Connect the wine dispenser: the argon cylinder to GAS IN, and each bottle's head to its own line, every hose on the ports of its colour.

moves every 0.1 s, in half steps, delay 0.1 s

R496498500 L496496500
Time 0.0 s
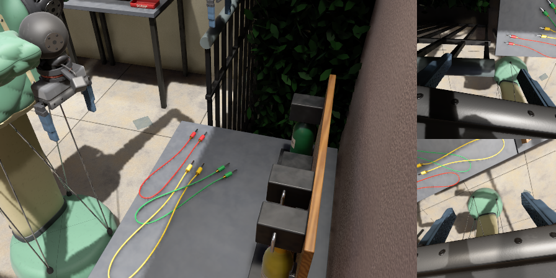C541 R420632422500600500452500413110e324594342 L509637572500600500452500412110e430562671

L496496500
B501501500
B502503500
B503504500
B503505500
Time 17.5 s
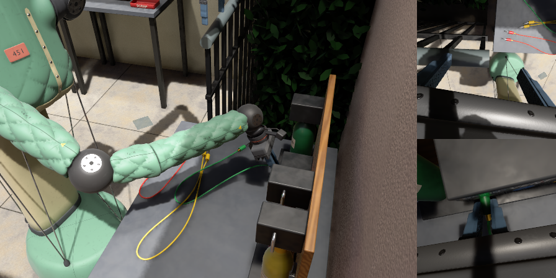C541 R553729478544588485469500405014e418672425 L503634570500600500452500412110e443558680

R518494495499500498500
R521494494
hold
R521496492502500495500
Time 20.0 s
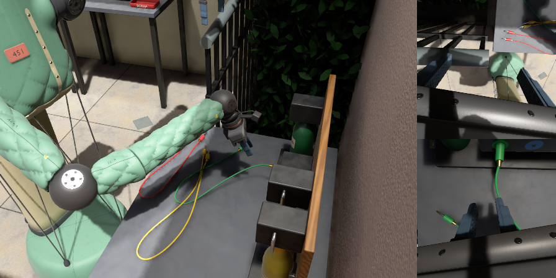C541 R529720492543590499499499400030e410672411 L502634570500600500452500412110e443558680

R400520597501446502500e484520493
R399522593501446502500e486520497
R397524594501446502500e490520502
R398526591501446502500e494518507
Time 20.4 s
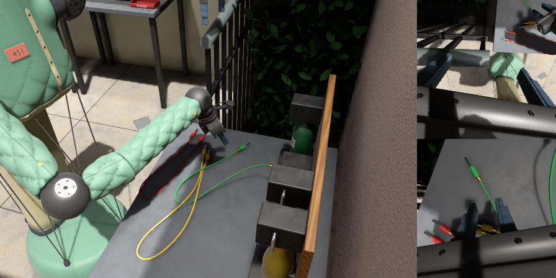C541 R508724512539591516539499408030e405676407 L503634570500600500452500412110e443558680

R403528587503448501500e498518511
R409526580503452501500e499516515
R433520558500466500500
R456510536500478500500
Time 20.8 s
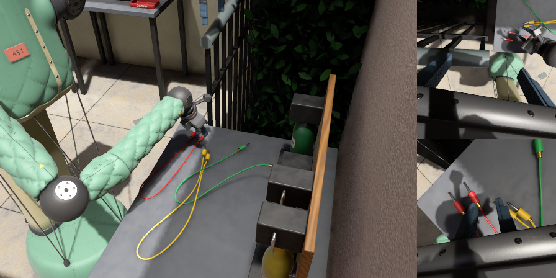C541 R488730530531591529569500427030e403679407 L503634570500600500452500412110e443558680

R477504518501488502500
R491498505
hold
hold
R500506500500492500500
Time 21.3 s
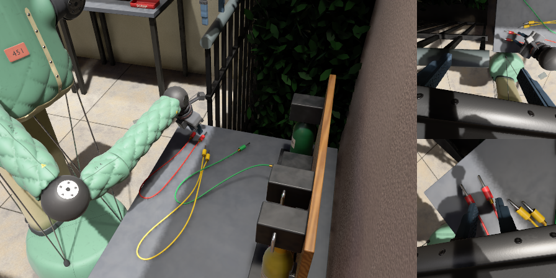C541 R484732533528591531574500433030e403680408 L503634570500600500452500412110e443558680

R503516501499482498500
R506526500500472500500
R507534502502468499500
R509542507502474499500
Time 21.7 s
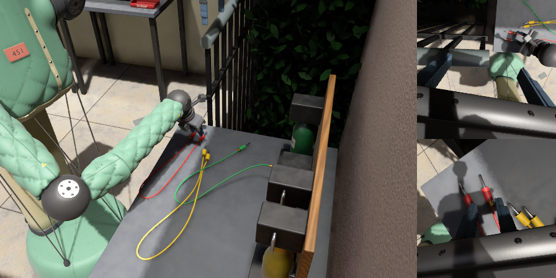C541 R485735533524591534582500442030e404680408 L503634570500600500452500412110e443558680

R508544514500486500500
R505532513500494500500
R501518508
R499506503499500498500
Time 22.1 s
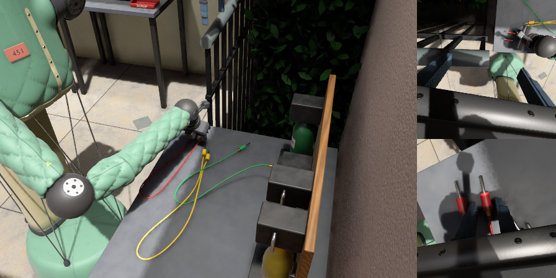C541 R487745536519591538589501454030e405682412 L503634570500600500452500412110e443558680

hold
hold
R498498501500500500470
R498498501
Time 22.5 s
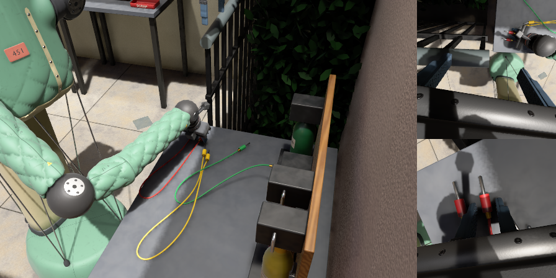C541 R488746536520591537589500454030e405683413 L503634570500600500452500412110e443558680

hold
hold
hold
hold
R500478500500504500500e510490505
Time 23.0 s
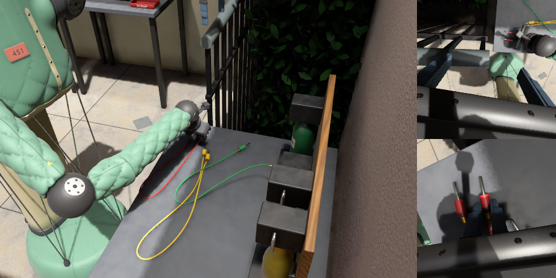C541 R488746536519591537589500454014e405683413 L503634570500600500452500412110e443558680

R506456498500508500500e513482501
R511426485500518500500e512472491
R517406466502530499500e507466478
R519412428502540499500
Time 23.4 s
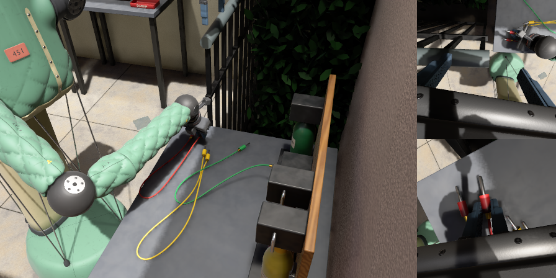C541 R489738535522591536585500447016e406679411 L503634570500600500452500412110e443558680

R516442393500546500500
R516452371501548497500
R517460367501550497500
R521468365500552500500
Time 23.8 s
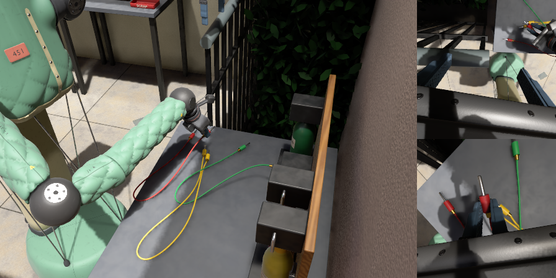C541 R494723515533590527564500423014e399674398 L503634570500600500452500412110e443558680

R523478371500550500500e462490457
R527490370499550498500e464492462
R531500366499550498500e464500469
R534514371499550498500e471508481
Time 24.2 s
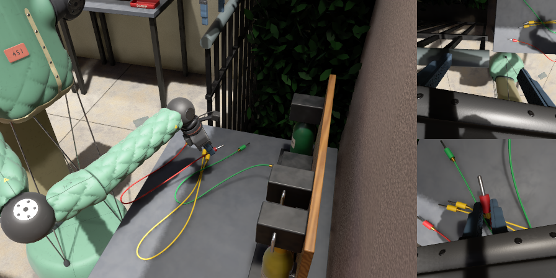C541 R499718485542590513529500404014e389672387 L503634570500600500452500412110e443558681

R538522372499550498500e481510490
R545526379499548498500e494512500
R555526393499544498500e507512512
R564522422499534498500e528508528
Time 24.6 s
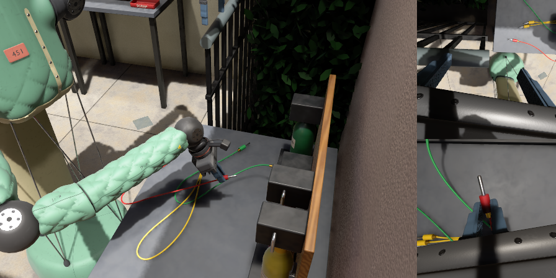C541 R508723457544590497492500400014e383673383 L503634570500600500452500412110e443558681

R571518445499526498500e543504539
R560512468499518498500
R543506483499510498500
R519500495499504498500
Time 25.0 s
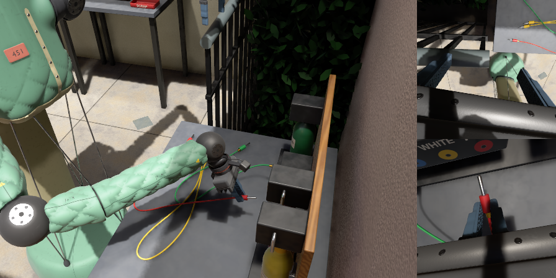C541 R523728443543589487471500404014e389674388 L503635570500600500452500412110e443558681

hold
hold
hold
hold
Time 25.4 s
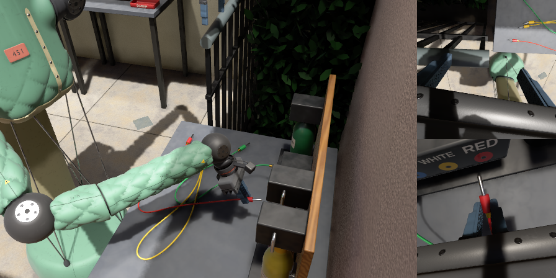C541 R525728443543589486469500405014e390674389 L503634570500600500452500412110e443558681

hold
R498498501
R498498501
hold
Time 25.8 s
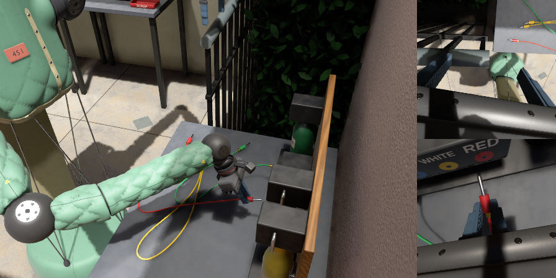C541 R526728443543589486469500405014e390674390 L503634570500600500452500412110e443558681

hold
R500498496501500508500
R503498490505500518500
R504496488509500524500
R505496485510502531500
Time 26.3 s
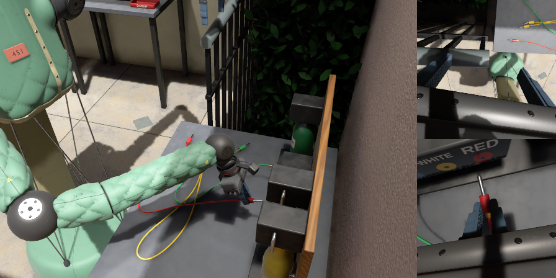C541 R526729442537592488469500405014e393673391 L503634570500600500452500412110e443558681

R509494484508502527500
R513496489505500519500
R515498488
R518494491501500502500
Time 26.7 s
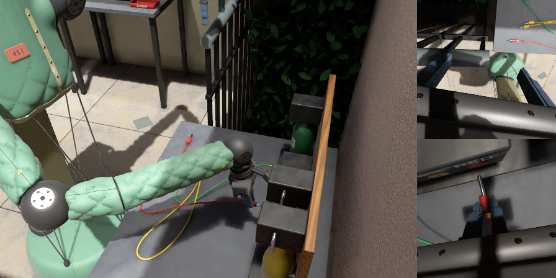C541 R529729439519598493469500405014e399670396 L503635570500600500452500412110e443558681

R520494490
R521496492e527490526
R521496494499500498500
R519498495499500496500
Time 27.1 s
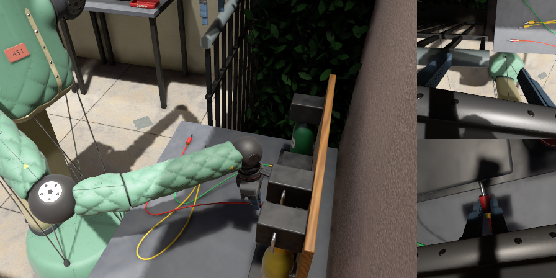C541 R533729437518598494469500405014e403668399 L503634570500600500452500412110e443558681

R517498493498500494500
R515498494499500492500
R515498494499500492500
R519498493496500491500
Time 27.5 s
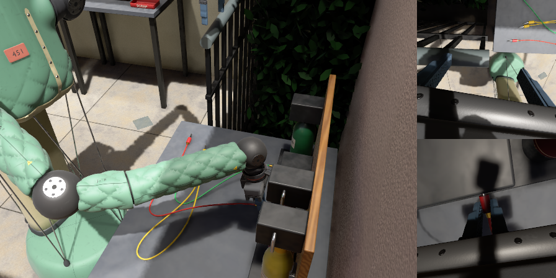C541 R537729436520598493468500405014e405667401 L502634570500600500452500412110e443558681

R519500493
R519500493499500492500
R521500492500500494500
R524500491500500496500
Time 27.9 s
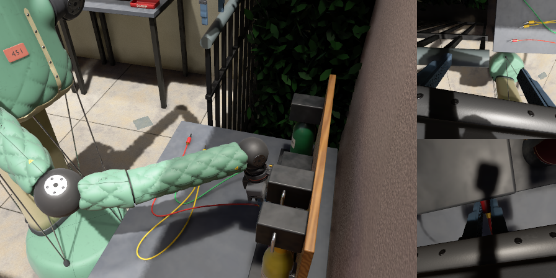C541 R538729436521597492468499405014e406667402 L502634570500600500452500412110e443558680

R526500490500500496500
hold
R524500491
hold
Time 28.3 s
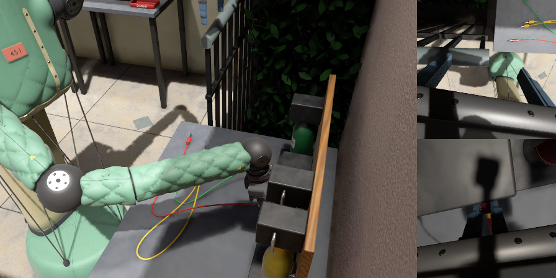C541 R539729435518598494469499405014e408667404 L502634570500600500452500412110e444558680

R521500492
R509498495499500492500
R497496499499500496500
R494496502
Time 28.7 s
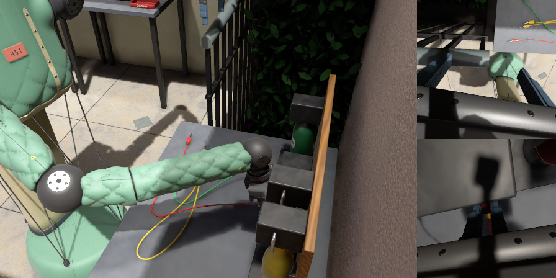C541 R539729435517598494469500405014e408667404 L503634570500600500452500412110e444558680

R496496501501500497500
R496496501
hold
R496496501499500498516
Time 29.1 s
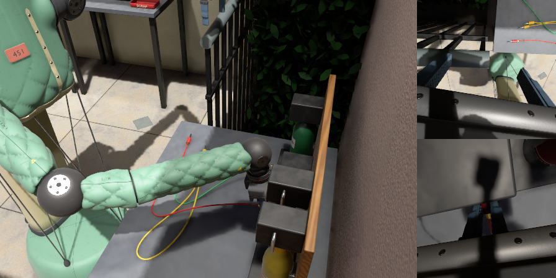C541 R539729435518598494468500405014e407667402 L503635570500600500452500412110e443558681

R498496501
hold
R497494499
R497490499
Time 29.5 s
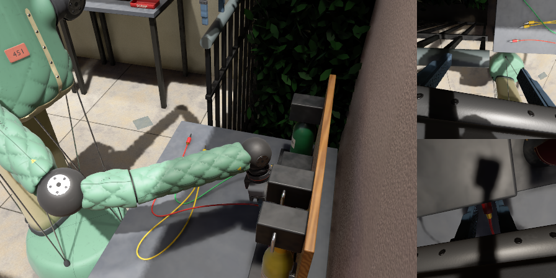C541 R539729436518598493468500405030e407667403 L503634570500600500452500412110e443558681

R494476500
R484462504500496500500e506484498
R455456516499482498500e480488469
R422458530500466496500e457502450
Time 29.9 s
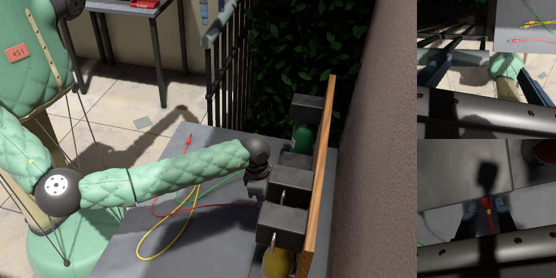C541 R538724436519598494470500405030e406665401 L503634570500600500452500412110e443558681

R406476556500454494500e449514451
R407492581502446493500e457518467
R418506603502444493500e471524486
R430510613502444493500e485524499
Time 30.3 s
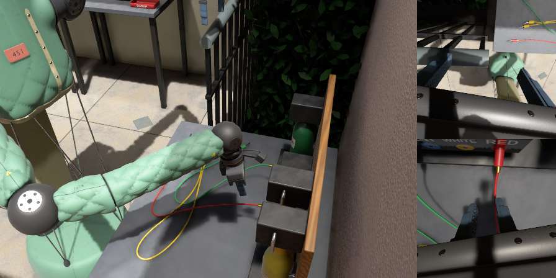C541 R520719448524597500501500400030e394666388 L502634570500600500452500412110e443558681

R434514618502444493500e495526508
R433514616504444494500e498524511
R433514616504446494500e502524516
R430514617506444493500e505524519
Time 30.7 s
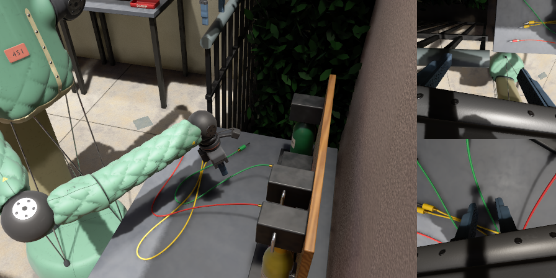C541 R506722472527595512542500409030e391671388 L503635570500600500452500412110e443558681

R431514615506444493500
R431518615507444495500
R432518612507446495500
R431520615507446497500
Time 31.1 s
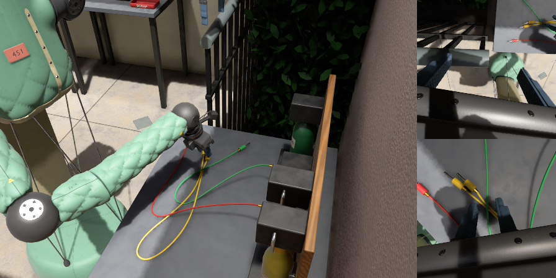C541 R491726498524594526575499434030e391676391 L503634570500600500452500412110e443558680

R431518610507448497500e524520540
R436516600507452497500e524516540
R454512569506466498500
R469506546504478500500
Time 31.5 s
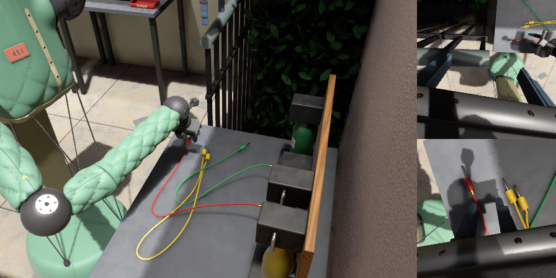C541 R477730521514591538594500467030e395680398 L503634570500600500452500412110e443558680

R484500519503490501500
R493498505
hold
hold
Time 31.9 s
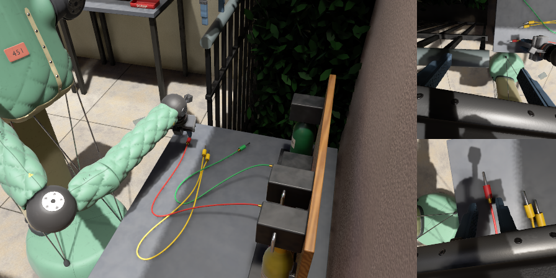C541 R473732528509591541597500477030e396681401 L503634570500600500452500412110e443558680

hold
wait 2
R497496497
hold
hold
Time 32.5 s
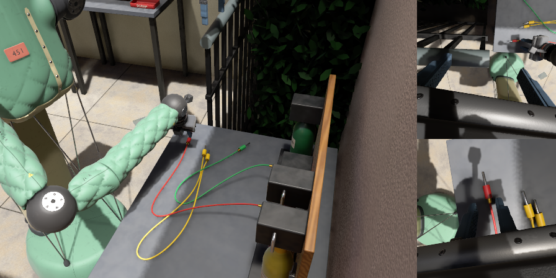C541 R473732527509591541597501477030e396681401 L503634570500600500452500412110e443558680

hold
R500516506499498498500
R503538514499496498500
R506554521500496500500
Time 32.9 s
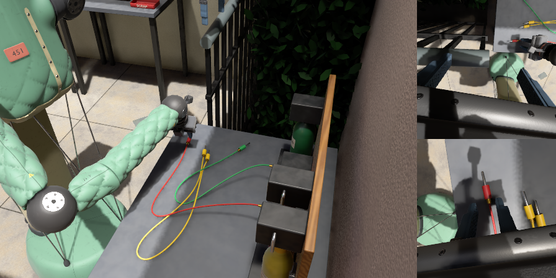C541 R473735528509591541598500478030e396682401 L503634570500600500452500412110e443558680

R505556524500496500500
R501542519
R499522509
R499506503
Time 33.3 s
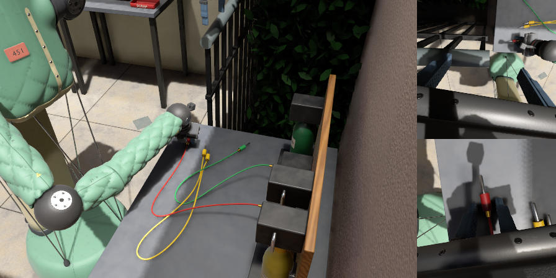C541 R475745532508591541598500480030e397687407 L503635570500600500452500412110e443558680

R498500501
hold
R498496501500500500470
hold
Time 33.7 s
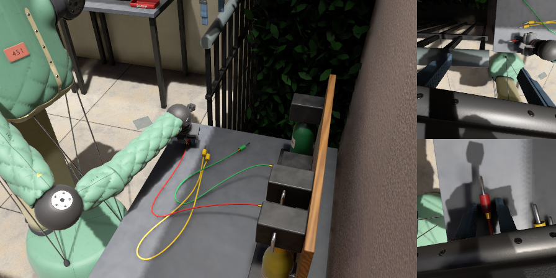C541 R475746533508591541598500480030e397688408 L503634570500600500452500412110e443558680

hold
R497498499
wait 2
R499480498500506500500
R504460494500512500500
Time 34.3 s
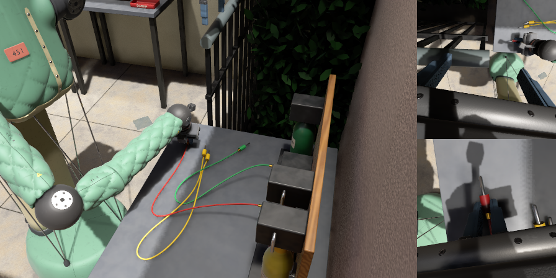C541 R475746533508591541598500480014e397688408 L503634570500600500452500412110e443558680

R510430481500520500500e509474486
R514406464500530500500e504464473
R517400433499536498500e490464457
R515416411500538500500e475468446
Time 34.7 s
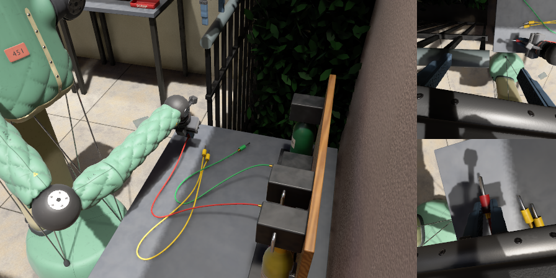C541 R478732529515591539594500465014e397683403 L503634570500600500452500412110e443558680

R514418398502540499500e469466441
R513420394500540500500
R513424394500540500500
R514422394500540500500
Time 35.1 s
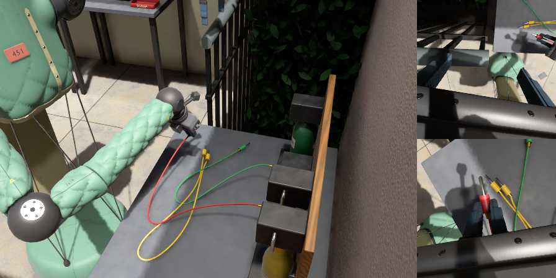C541 R481714508526591534579500439014e390675390 L503634570500600500452500412110e443558680

R513424396500540500500
R514422394500540500500
R516426391500540500500
R516432391500540500500e475460464
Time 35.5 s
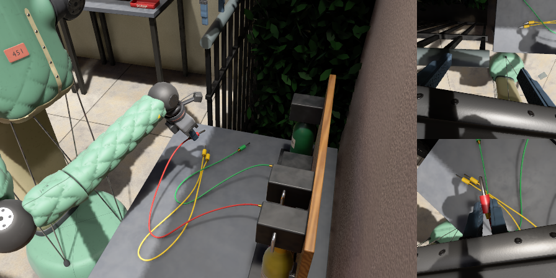C541 R485698484535590525557500418014e381667378 L503634570500600500452500412110e443558681

R520432387499542498500
R523438388498540501500
R527442382498540501500
R529444381499540498500
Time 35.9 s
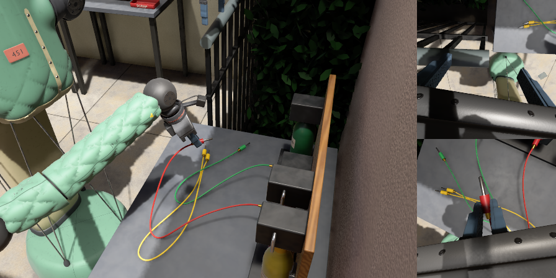C541 R489684460541591513530500405014e375659370 L503634570500600500452500412110e443558681

R530450385499540498500
R533452382500540500500e498466488
R541458390500540500500
R552464401499538498500
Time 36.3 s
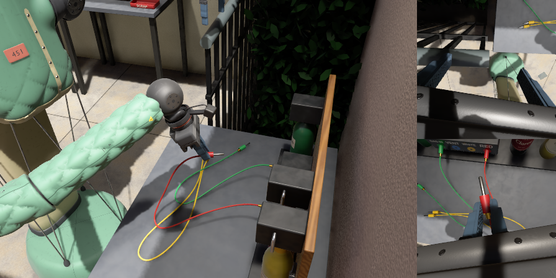C541 R497673434542591500500500400014e371652366 L503634570500600500452500412110e443558681

R564476422497534499500
R569490445498528501500
R560496466500520500500
R541498484499510498500
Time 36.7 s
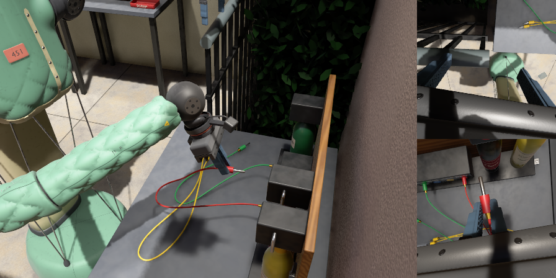C541 R510668416541591489474500403014e377648368 L503634570500600500452500412110e443559681

R519500493499504498500e523496515
hold
hold
R496496501500500500500
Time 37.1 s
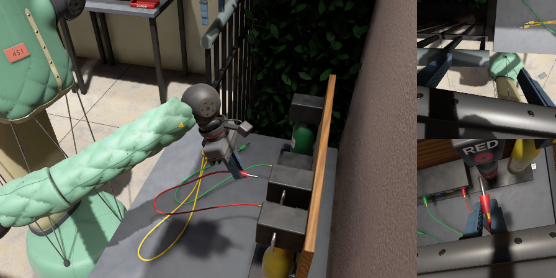C541 R516669414541590487469500405014e381647370 L503634570500600500452500412110e443558681

hold
R500498500
R503502490
R506502483
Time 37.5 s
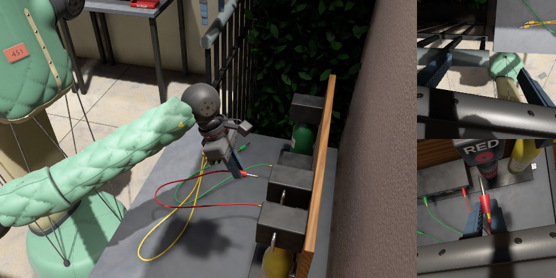C541 R517669414541590487469500405014e381647371 L503634570500600500452500412110e443558681

R510502481501500502500
R513502484
R516500487
R520498490
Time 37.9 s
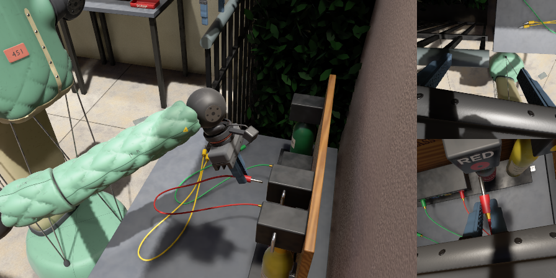C541 R519670411540591487469500405014e382647371 L503634570500600500452500412110e443558681

R522496491
R521496492
R521496494
R519496495499500496500
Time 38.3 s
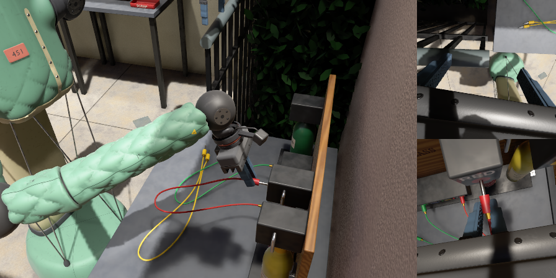C541 R524670409539591487469500405013e386646373 L503634570500600500452500412110e443558681

R518496495498498494500
R513496495497498493500
R513496495499500492500
R513498495499500492500
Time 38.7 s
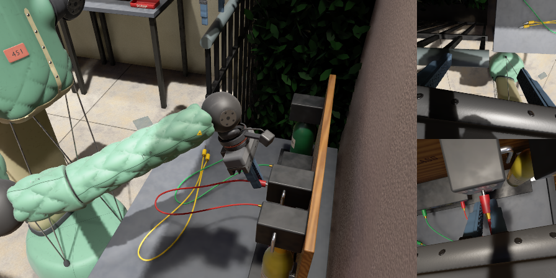C541 R528670407541590486469499405013e387646375 L503634570500600500452500412110e443558681

R514498497
R514498497
R518498495
R523498493501498497500
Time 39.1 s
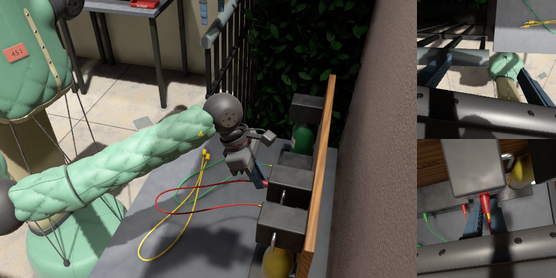C541 R529670407543589485469499405014e388646376 L502634570500600500452500412110e443558681

R524498491
R524498491
hold
hold
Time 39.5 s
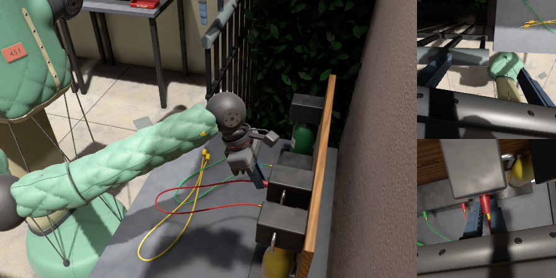C541 R529670407540591486469499405013e390646377 L502634570500600500452500412110e444558680

R509496496500498494500e503498501
R498496501501498497500e499496498
R494496502
R497496503499498498500
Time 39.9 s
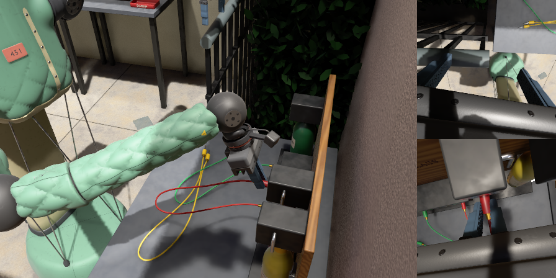C541 R530670407539591487469500405013e390645376 L503635570500600500452500412110e444558680

R497496503
hold
R497496503502498499517
R499496503
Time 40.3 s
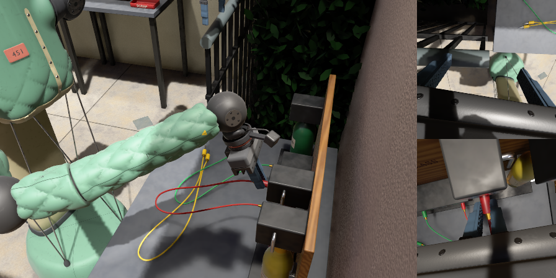C541 R530670407539591486469499405013e389645376 L503634570500600500452500412110e443558681

hold
R497494497
R495488498
R491474499
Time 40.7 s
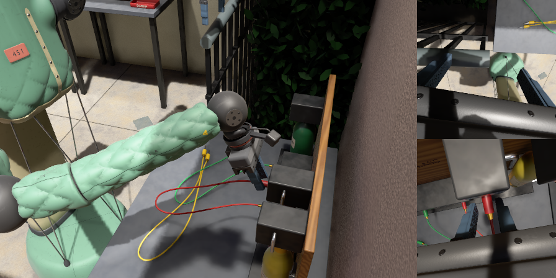C541 R530670407539591487470500405030e389644376 L503635570500600500452500412110e443558681

R480462504
R444458517499494498500
R406464534500486500500e452502465
R385480553500480500500e440512461
